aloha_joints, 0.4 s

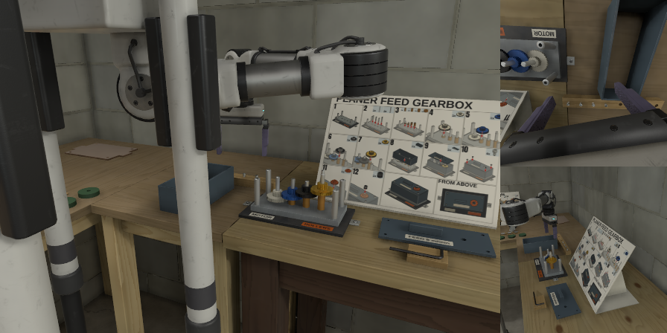R joints 74 94 -85 140 96 -90 51, 548 -19 131, 0 0 -100, -27 96 0, 110. Torso joints 642. Base. Camera -321 -452 399, 86 41 -31, 42 -91 -1
[1.294, 1.645, -1.489, 2.450, 1.682, -1.563, 0.885, 1.00, 0.642, 0.000, 0.000, 0.000]

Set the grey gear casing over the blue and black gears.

[1.065, 1.668, -1.520, 2.404, 1.675, -1.527, 1.264, 1.00, 0.642, 0.000, 0.000, 0.000]
